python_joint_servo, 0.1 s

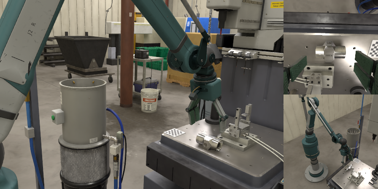R joints 46 27 131 0 75 -2, 625 -623 113, 18 -18 -97, 71 71 0, 130. Torso joints 186. Camera -454 -395 519, 97 5 -26, 6 -100 3
arm.servo_j([0.811, 0.472, 2.278, 0.007, 1.315, -0.028])
arm.gripper.move(0.130)
torso.move(0.186)

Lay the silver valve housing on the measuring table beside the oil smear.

arm.servo_j([0.811, 0.431, 2.239, 0.008, 1.311, -0.028])
